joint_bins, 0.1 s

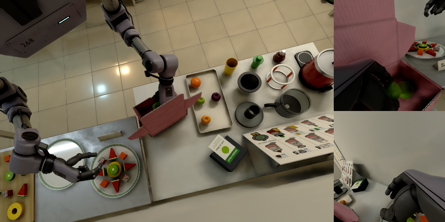R joints -16 16 131 48 -62 30, 403 -165 247, 3 77 -64, 100 -4 0, 31, tips 15 24 124, 22 69 125, 5 69 125, -11 40 66, -27 38 60. L joints -23 2 121 36 -68 -12, 315 153 101, -15 -43 -89, -95 31 1, 38, tips 15 -19 124, 23 -72 125, 5 -73 125, -12 -43 55, -28 -40 51. Torso joints 559. Base. Camera 625 90 938, -30 10 -95, 58 80 -10

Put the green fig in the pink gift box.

128 128 128 128 128 128 81 128 128 128 128 128 128 128 128 128 128 128 128 128 128 128 130 128 116 131 136 121 62 128 128 128 128 128 128 128 128 128 128 128 128 128 128 128 128 128 128 128
